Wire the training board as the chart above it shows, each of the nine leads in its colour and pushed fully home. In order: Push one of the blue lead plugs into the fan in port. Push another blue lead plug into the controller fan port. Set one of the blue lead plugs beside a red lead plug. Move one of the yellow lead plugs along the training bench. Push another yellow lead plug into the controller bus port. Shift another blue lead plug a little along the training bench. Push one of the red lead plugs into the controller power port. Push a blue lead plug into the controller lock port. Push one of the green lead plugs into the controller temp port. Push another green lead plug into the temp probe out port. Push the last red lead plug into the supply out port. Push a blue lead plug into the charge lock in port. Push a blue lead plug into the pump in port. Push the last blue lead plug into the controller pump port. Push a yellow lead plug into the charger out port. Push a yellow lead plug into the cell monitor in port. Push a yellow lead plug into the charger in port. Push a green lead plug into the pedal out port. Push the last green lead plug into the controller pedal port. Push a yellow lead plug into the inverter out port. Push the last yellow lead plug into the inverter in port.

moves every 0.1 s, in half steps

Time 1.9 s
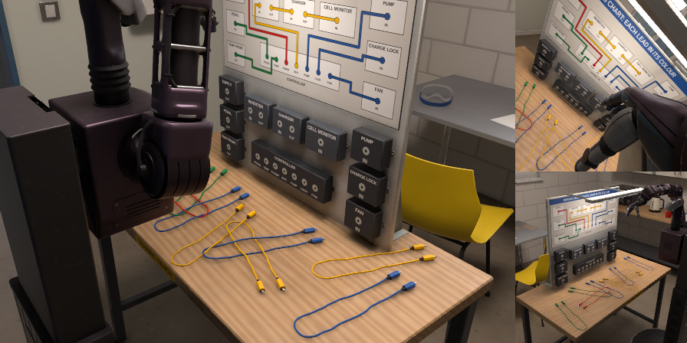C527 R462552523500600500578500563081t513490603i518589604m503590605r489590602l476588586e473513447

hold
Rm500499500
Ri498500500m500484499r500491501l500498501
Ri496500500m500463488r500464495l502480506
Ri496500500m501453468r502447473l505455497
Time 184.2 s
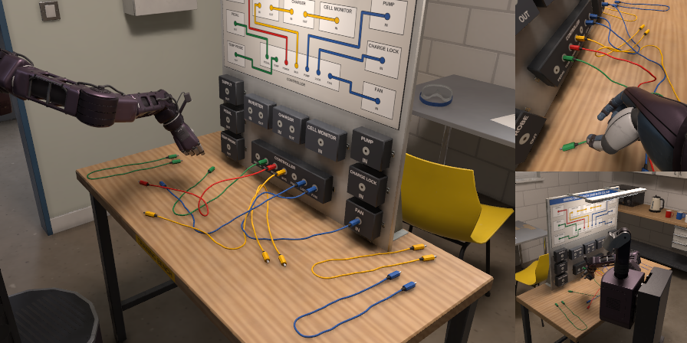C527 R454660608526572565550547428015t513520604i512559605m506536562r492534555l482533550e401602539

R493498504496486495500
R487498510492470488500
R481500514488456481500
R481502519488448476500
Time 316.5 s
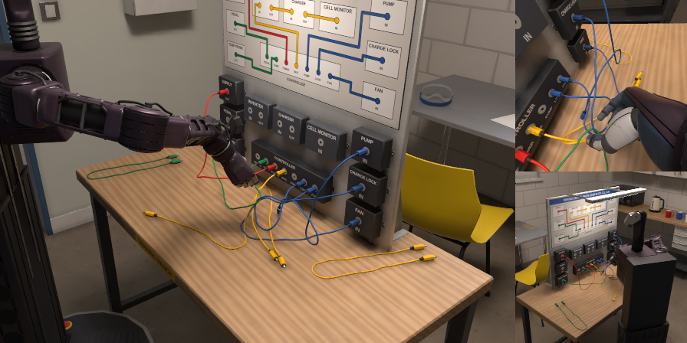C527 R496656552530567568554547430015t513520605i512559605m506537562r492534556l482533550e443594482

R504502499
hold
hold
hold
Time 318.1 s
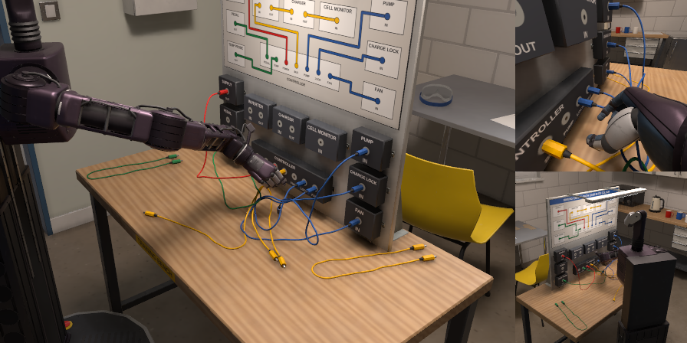C527 R515667567551577539561501420015t513520605i512559605m506537562r492534556l482533550e446607514

hold
hold
hold
R485490486
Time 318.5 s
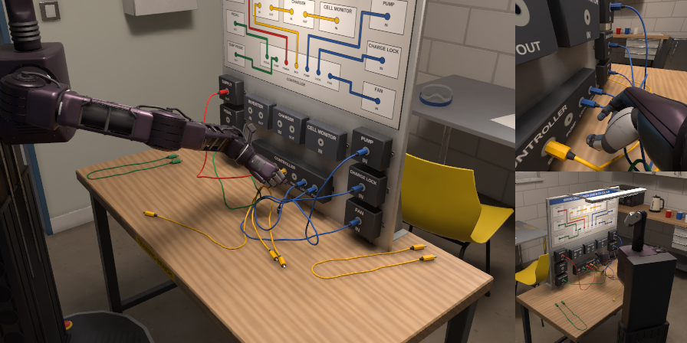C527 R516667567551576540561500421015t513520605i512559605m506537562r492534556l482533550e446608516

R469478468
R458466446
R456458434
R459454423
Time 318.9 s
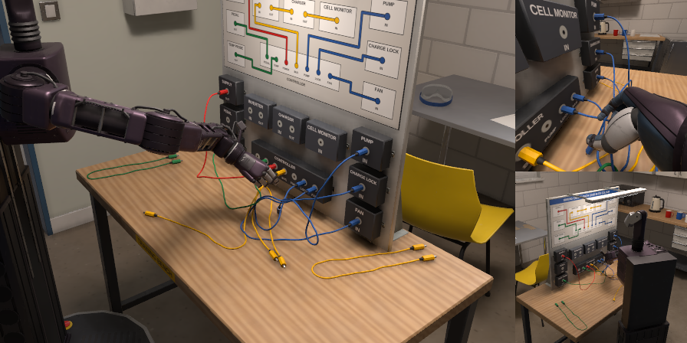C527 R508660556551576540561500421015t513520605i512559605m506537562r492534556l482533550e447604503

R466452418
R474454416e485460411
R479456419e481460418
R483462432e479472431
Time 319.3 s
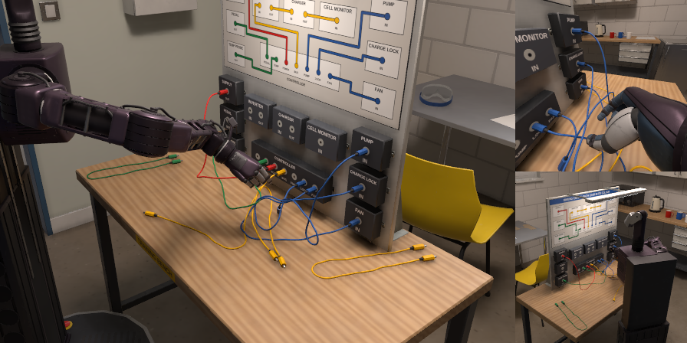C527 R503652540551576540561500421015t513520605i512559605m506537562r492534556l482533550e444597485

R486470448e479484446
R492482473498500501500e490486474
R497494490e498492492
Re499500498
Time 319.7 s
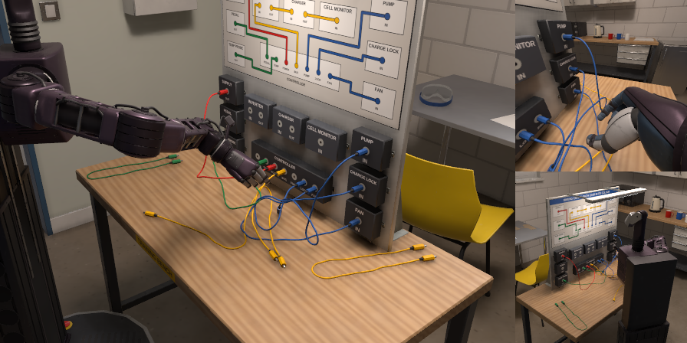C527 R502649534551577539561500421015t513520605i512559605m506537562r492534556l482533550e441594478

hold
hold
hold
R491486497
R483478493
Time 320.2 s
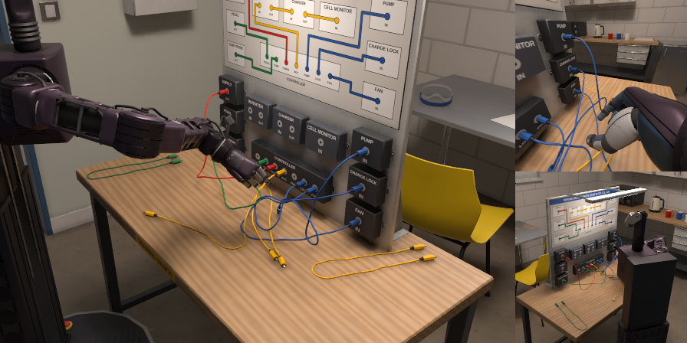C527 R502648534551577539561500421015t513520605i512559605m506537562r492534556l482533550e441594477

R485480492
hold
hold
R499498503
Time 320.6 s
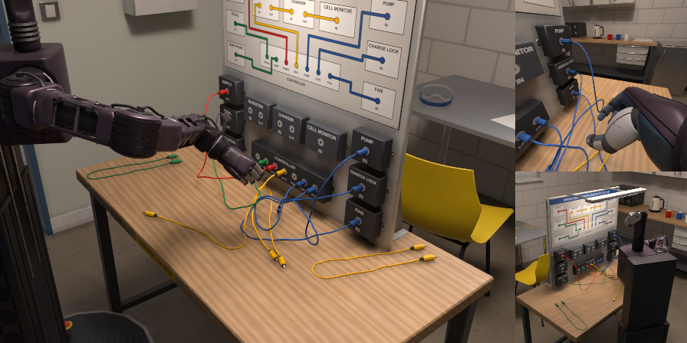C527 R500646533551577539561500421015t513520605i512559605m506537562r492534556l482533550e440593475

hold
B504499500
B516496500
B530492500
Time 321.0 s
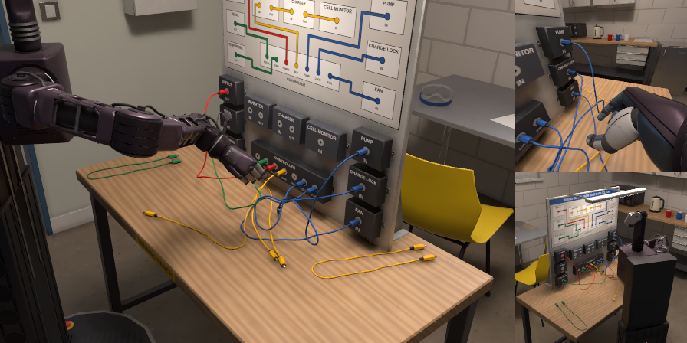C527 R502645532552576539561499421015t513520605i512559605m506537562r492534556l482533550e443593475

B538490500
B537491500
B526494500
hold
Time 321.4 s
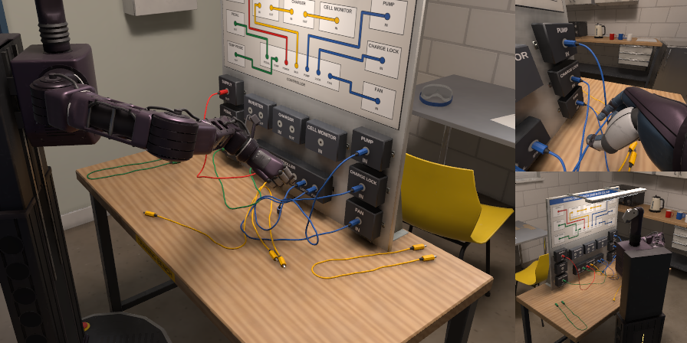C527 R520647530551577539561500421015t513520605i512559605m506537562r492534556l482533550e458593473

hold
hold
hold
hold
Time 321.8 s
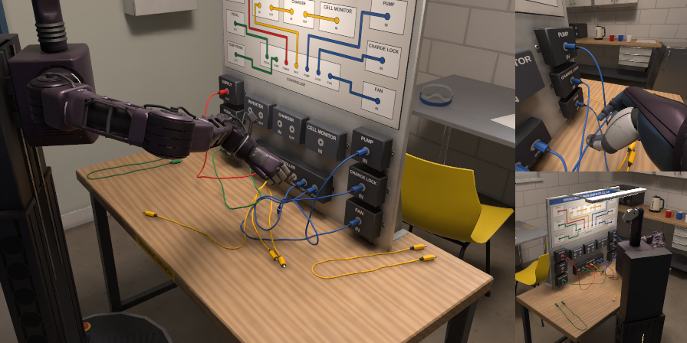C527 R517645531551576539561500421015t513520605i512559605m506537562r492534556l482533550e458593473

hold
hold
hold
R499496496497486503500
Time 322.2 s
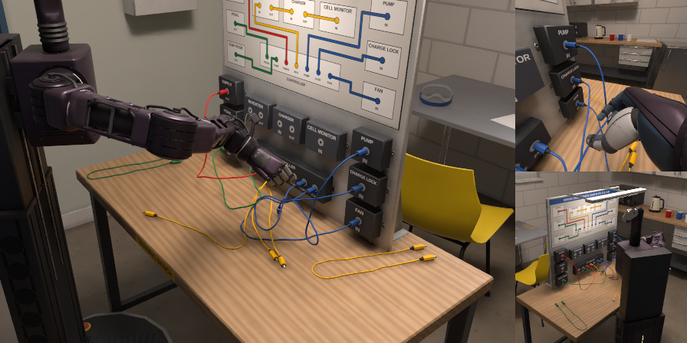C527 R518646531551577539561500421015t513520605i512559605m506537562r492534556l482533550e458593473

R503498491495472510500
R506498486492456515500
R505496484490448516500
R505496484488442514500e478468463
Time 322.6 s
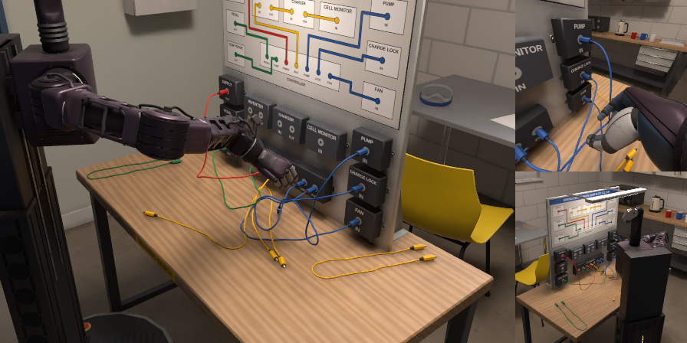C527 R519646528533582546579502439015t513520605i512559605m506537562r492534556l482533550e454590466

R505494484486440515500
R506496486483440514500
R506496486483442512500
R506496486482442510500
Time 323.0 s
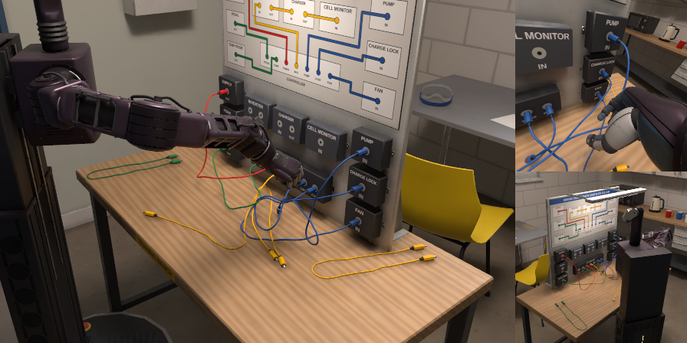C527 R519646525507589545596506474015t513520605i512559605m506537562r492534556l482533550e452583463

R506496486482442508500
R508498487480442504500
R512502490479442500500
R520512496477440494500
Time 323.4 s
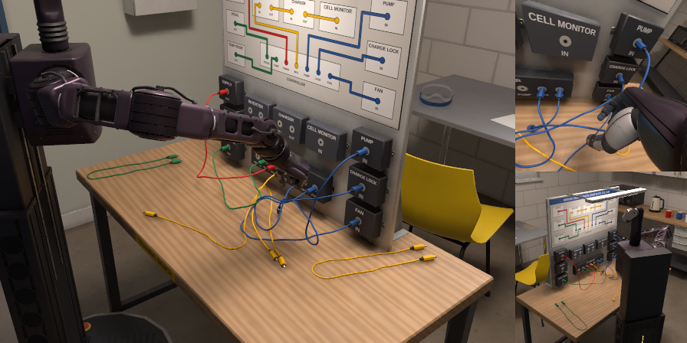C527 R521646522489594532599508511015t513520605i512559605m506537562r492534556l482533550e453580465

R527524500478440490500
R537534503481442485500
R541538504481448481500
R535536506485456479500
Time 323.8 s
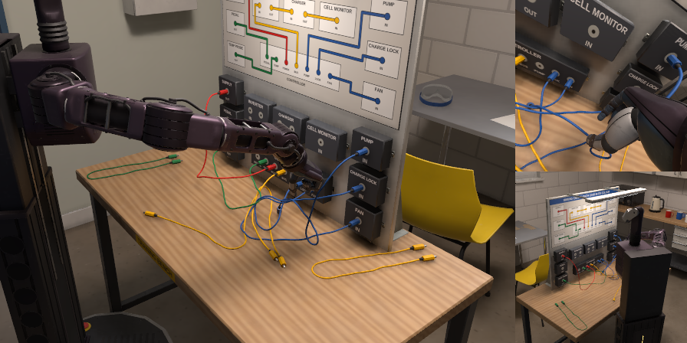C527 R528652521488598514588504547015t513520605i512559605m506537562r492534556l482533550e458589472

R526528504490464482500
R513516502495480489500
hold
hold
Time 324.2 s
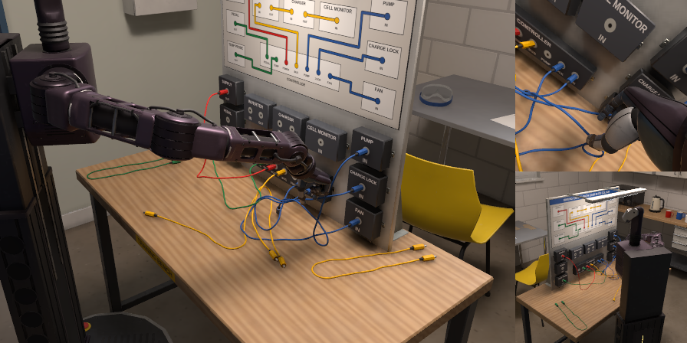C527 R532656521494599508580500561015t513520605i512559605m506537562r492534556l482533550e459594476

R499498503500500500500
hold
hold
hold
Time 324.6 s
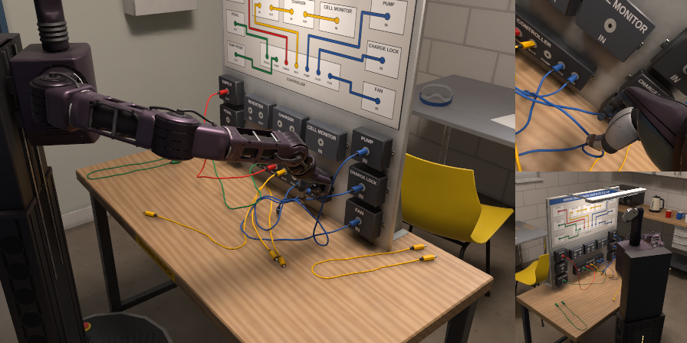C527 R533656521494599508579500561015t513520605i512559605m506537562r492534556l482533550e459595476

R496516501
R498536501
R498546501
R499542503
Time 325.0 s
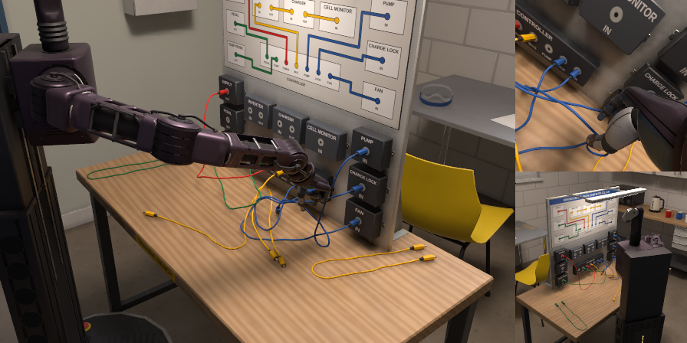C527 R532662521494599508580500561015t513520605i512559605m506537562r492534556l482533550e459598478

R499526503497500499500
hold
hold
hold
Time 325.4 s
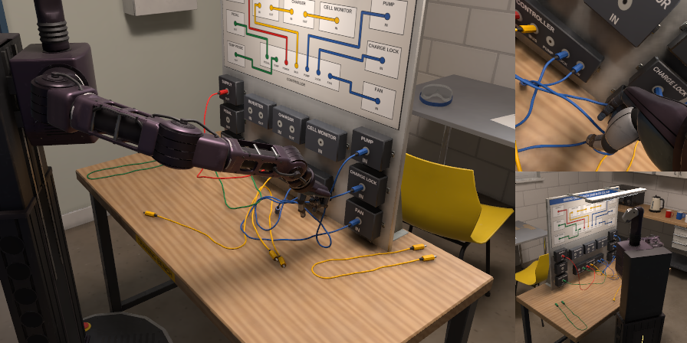C527 R533665521494600507580500561015t513520605i512559605m506537562r492534556l482533550e459600479

hold
R499514503e502508506
R499530504e505516515
R500538506501498502500
R500532508
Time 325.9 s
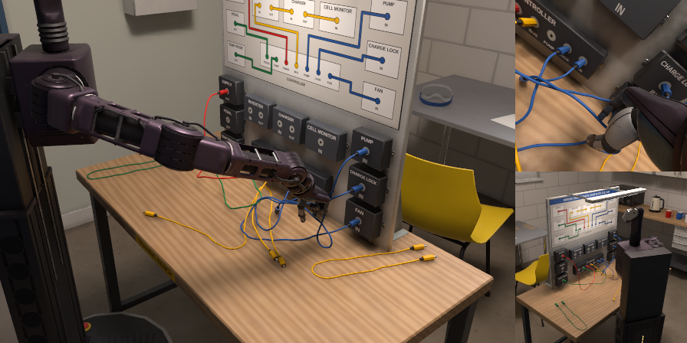C527 R533670522494600508579500561015t513520605i512559605m506537562r492534556l482533550e460603481

R499520504
hold
R498500501
hold
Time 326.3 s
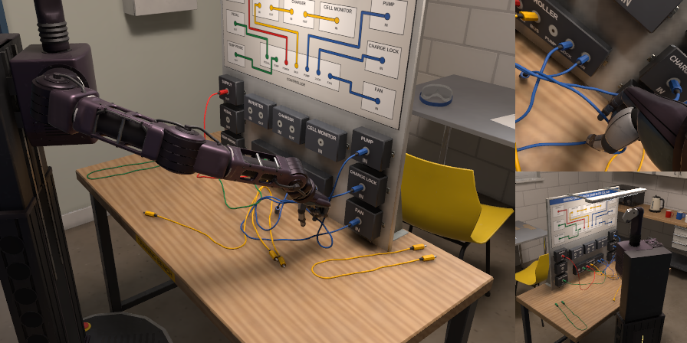C527 R533672522493599508579500561015t513520605i512559605m506537562r492534556l482533550e460605483

hold
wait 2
Rt500506500i500496500
hold
Rt500506500i500496500
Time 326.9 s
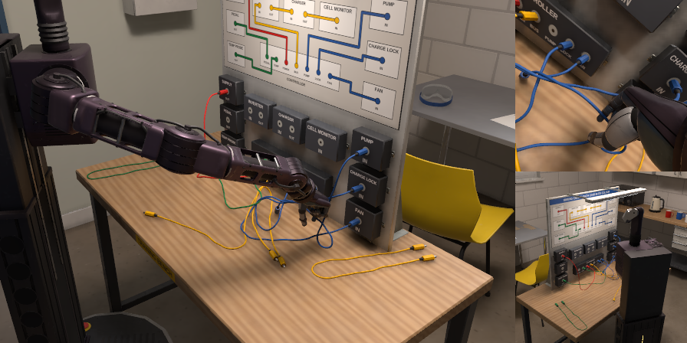C527 R533673522493599508579500561009t513525605i512556605m506537562r492534556l482533550e460605483

Rt500505500i501496500
Rt500505500i501496500
Rt500505500i501496500
Rt500505500i500496500
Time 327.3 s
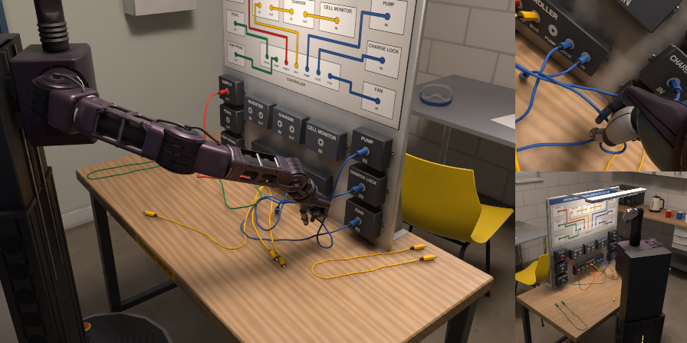C527 R533672522493599508579500561001t513531605i514551605m506537562r492534556l482533550e460605483

Rt500505500i500496500
Rt500505499i500496500
Rt500506500i501495500
Rt500505500i501495500
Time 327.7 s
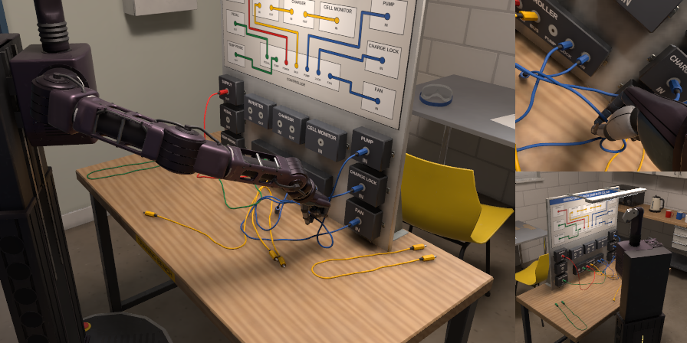C527 R533672522493599508579500561000t513536605i514547606m506537562r492534556l482533550e460605483

Rt500505500i501495500
Ri501494499
Ri501493498
Rt500506498i500495498
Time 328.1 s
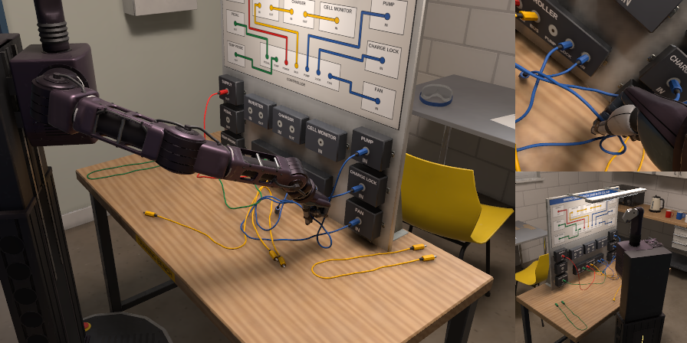C527 R533672522493599508579500561000t513536606i514545606m506537562r492534556l482533550e460605483

Rt501512497i501491497m500500499r500500498l500500499
R497492503m500500497l501500498
R497478505r500500497
R495466506m500500497l501500498
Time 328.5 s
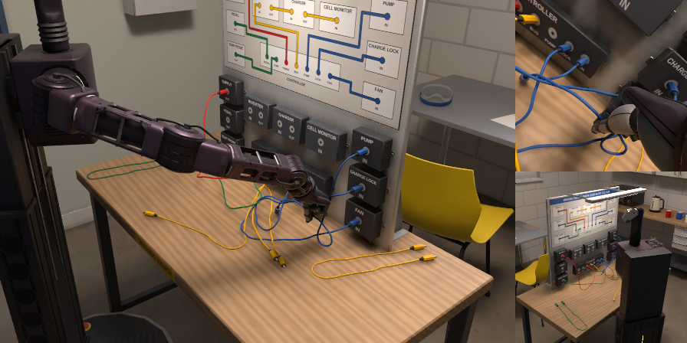C527 R533670523493599508579500561000t512538605i514545606m505537560r492534553l483533548e460604482

R496460508m500500497r500500498l500500498
R496460508499502498500r500500498
R496460508m500500498r500500498l500501499
R495468506m500499498l500501499
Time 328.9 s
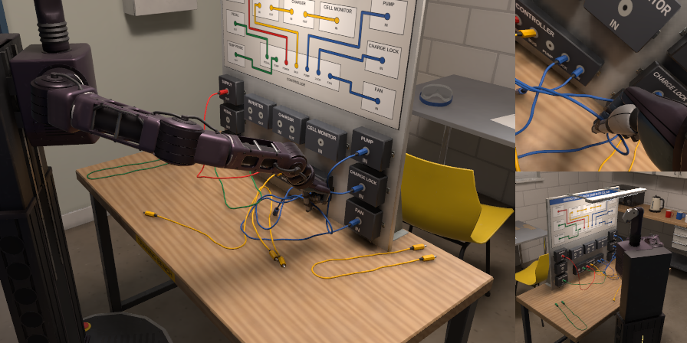C527 R533664523494600508580500560000t512538605i514546606m505538557r492534551l482533546e460599479

R497480505r499501499
hold
Rr500501499
hold
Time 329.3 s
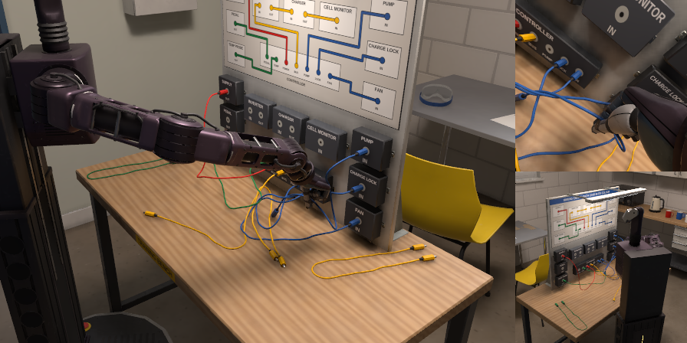C527 R533661524494600508580500560000t512538605i514546606m505537557r492535550l482534545e460597479

hold
hold
R488492521
R476488539e501476497
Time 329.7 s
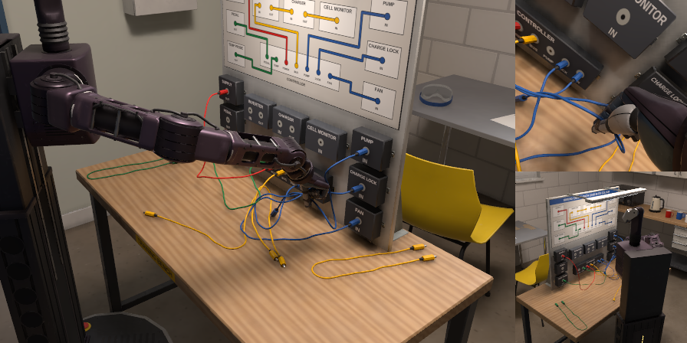C527 R532661526494600508580500560000t512538605i514546606m505537557r492535550l482534545e460597479

R469482554502498499500e504468501
R467480556
R467480556
R469480556501500502500
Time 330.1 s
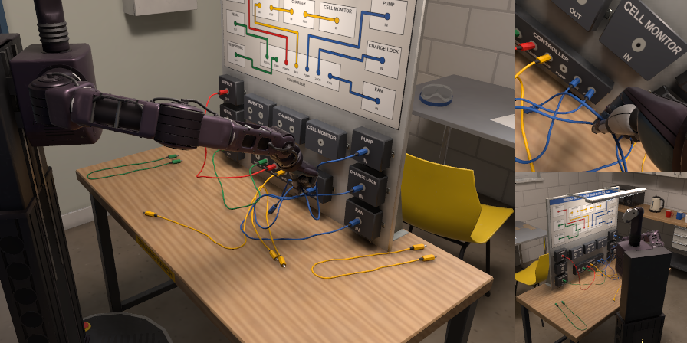C527 R526657536494599509579499561000t512538605i514546606m505537557r492535550l482534545e461591479

R471478555
R471476555
R471472555
R473470555e505462522
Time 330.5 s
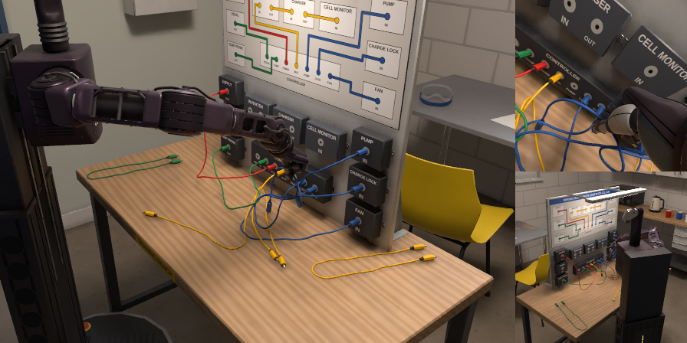C527 R520653547494599509579500561000t512538605i514546606m505537557r492535550l482534545e462585483

R476466549
R477460547
R479454540
R483448533
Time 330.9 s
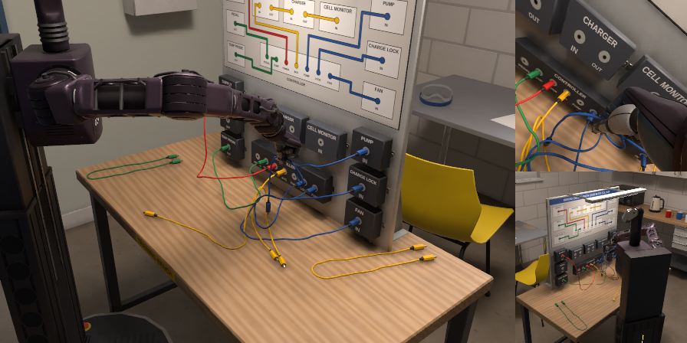C527 R516645555494599509579500561000t512538605i514546606m505537557r492535550l482534545e463578487

R488442523
R490438516
R491434511e491460499
R492436507
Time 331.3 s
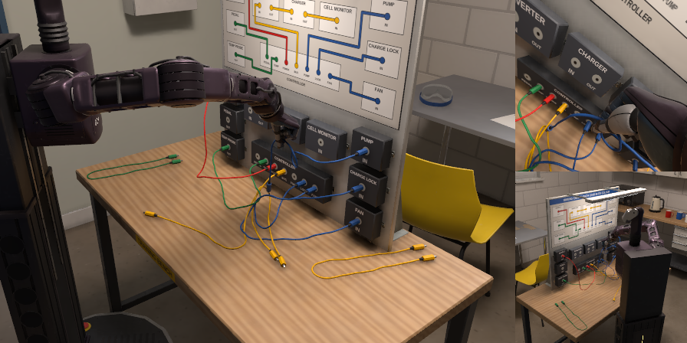C527 R515634558494599509579500561000t512538605i514546606m505537557r492535550l482534545e462571487

R494436506
R495436504
R494434502
R494434500
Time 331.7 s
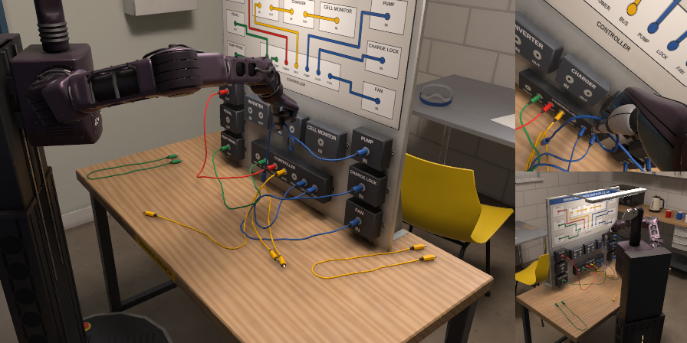C527 R514620558494599509579500561000t512538605i514546606m505537557r492535550l482534545e460566486

R494434500
R496436499e489470499
R494440500
R494446500
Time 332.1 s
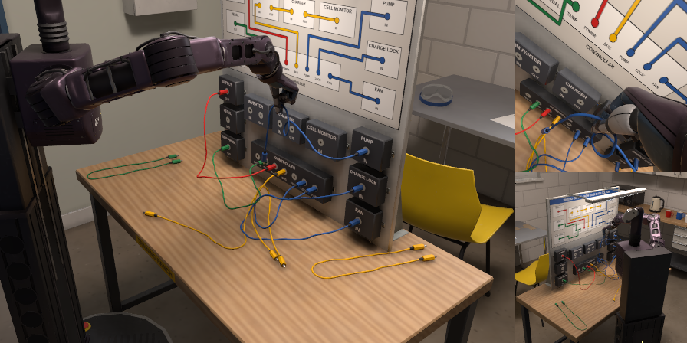C527 R513608558494599509579500561000t512538605i514546606m505537557r492535550l482534545e458560486

R496464501
hold
hold
R497500503
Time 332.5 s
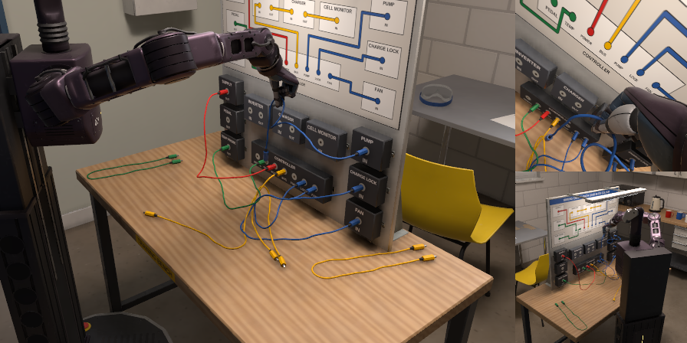C527 R514605558493599509579500561000t512538605i514546606m505537557r492535550l482534545e457558486

hold
hold
hold
hold
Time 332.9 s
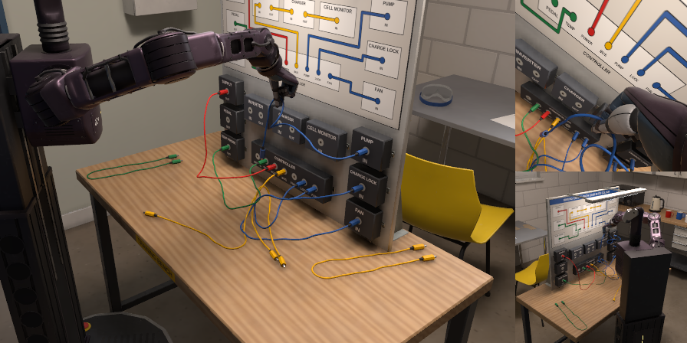C527 R513605558493599509579500561000t512538605i514546606m505537557r492535550l482534545e457558486

hold
hold
hold
hold
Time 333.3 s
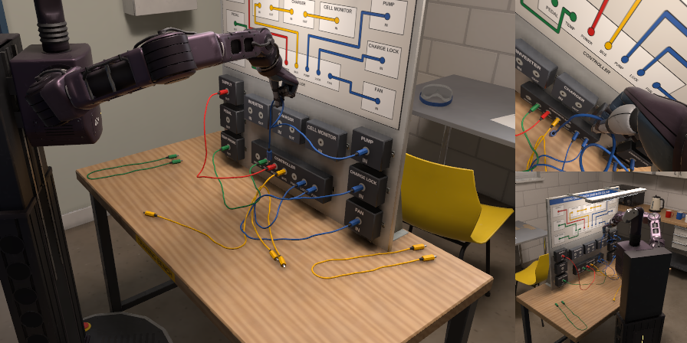C527 R513605558493599509579500561000t512538605i514546606m505537557r492535550l482534545e457558486

hold
hold
hold
hold
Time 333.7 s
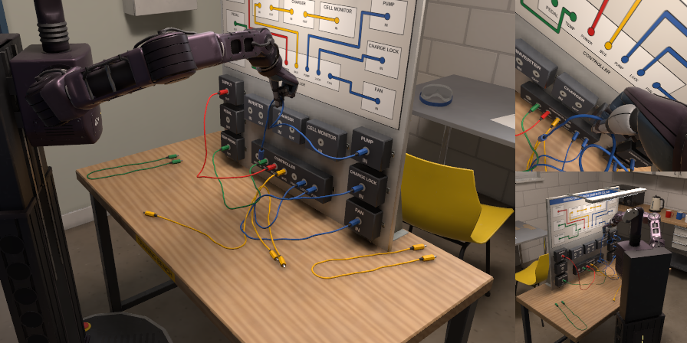C527 R513605558493599509579500561000t512538605i514546606m505537557r492535550l482534545e457558486

hold
hold
hold
hold
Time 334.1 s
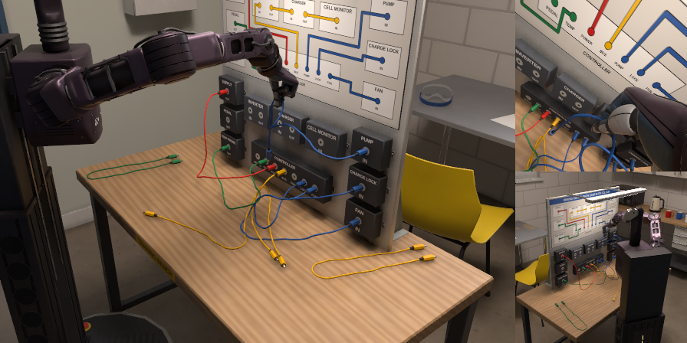C527 R513605558493599509579500561000t512538605i514546606m505537557r492535550l482534545e457558486

hold
hold
hold
hold
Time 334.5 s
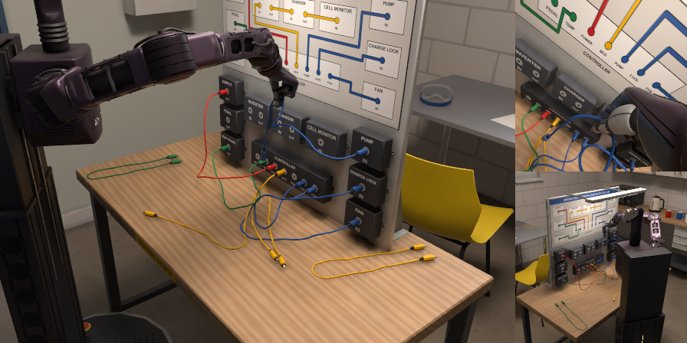C527 R513605558493599509579500561000t512538605i514546606m505537557r492535550l482534545e457558486

hold
hold
hold
hold
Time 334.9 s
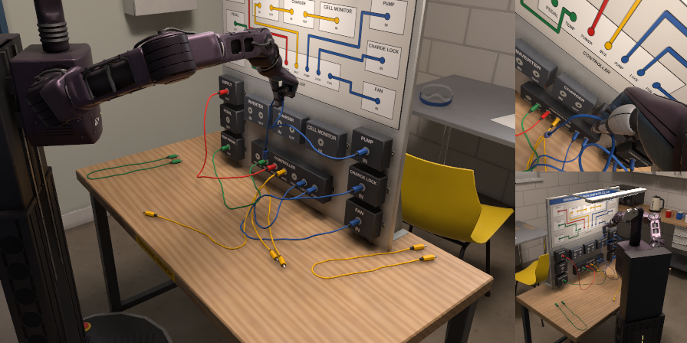C527 R513605558493599509579500561000t512538605i514546606m505537557r492535550l482534545e457558486

hold
hold
hold
hold
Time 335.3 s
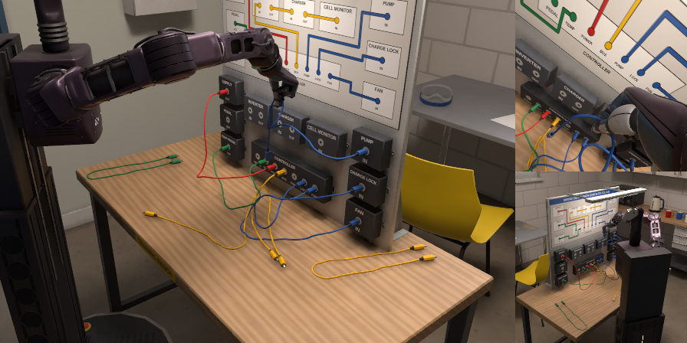C527 R513605558493599509579500561000t512538605i514546606m505537557r492535550l482534545e457558486

hold
hold
R487498477499506498500
R475498453499512498500
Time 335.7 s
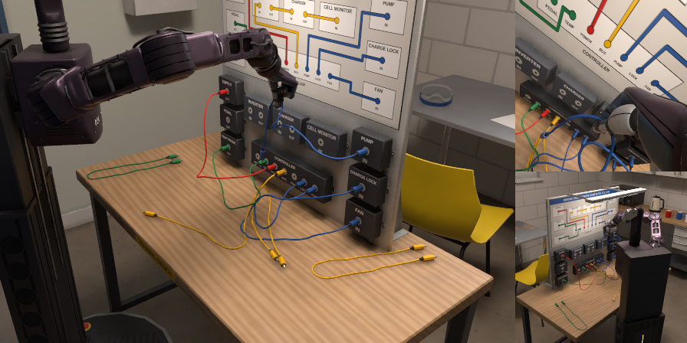C527 R512605555494599509581500559000t512538605i514546606m505537557r492535550l482534545e457558484

R467498433500516500500
R463498428498518501500e461484437
R465500427498518501500e458486438
R465500427498518501500e456490438
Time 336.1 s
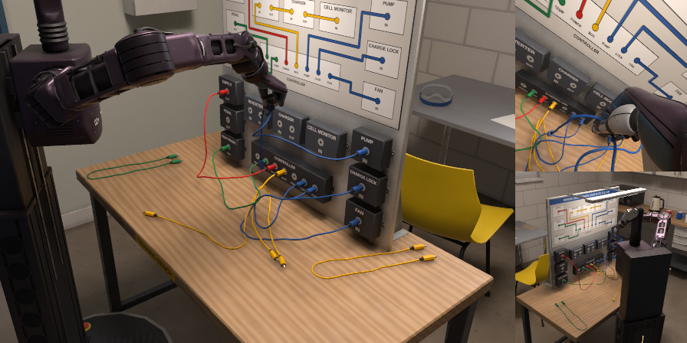C527 R506605540496599509587499549000t512538605i514546606m505537557r492535550l482534545e450555472

R469502426498518501500
R472504423498518501500
R480508422500518500500
R486510423500516500500
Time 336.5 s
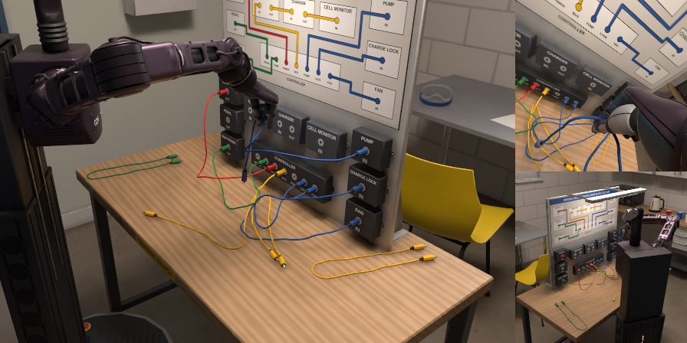C527 R501607525497599510593499538000t512538605i514546606m505537557r492535550l482534545e441557460

R492514421498516501500
R499516423498514501500
R503518422498514501500
R503520424498514501500
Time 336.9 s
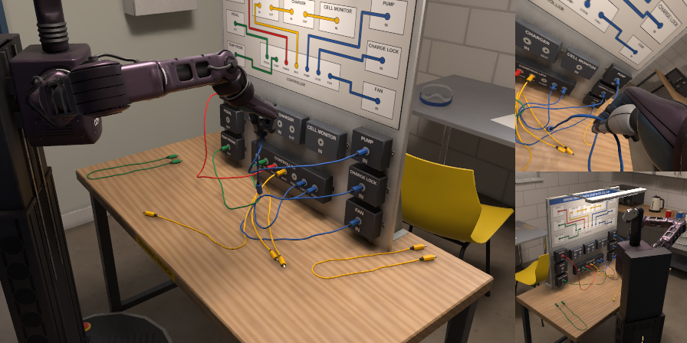C527 R502610509498600509596500528000t512538605i514546606m505537557r492535550l482534545e434562450

R503520424500514500500
R505520423500514500500
R505522423500514500500
R506526425498512501500
